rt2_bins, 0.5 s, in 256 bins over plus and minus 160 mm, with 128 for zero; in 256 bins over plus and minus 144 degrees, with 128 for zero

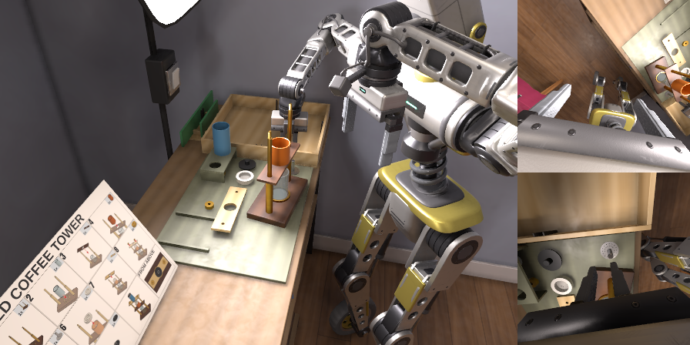R 223 -358 909, 0 0 -100, -88 47 0, 24. L 312 138 1248, 0 0 -100, 0 -100 0, 110. Base. Camera 728 667 1664, -29 -74 -60, -93 37 -1

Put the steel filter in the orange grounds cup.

0 115 131 119 128 128 123 200 128 128 128 128 128 128 0 128 128 128
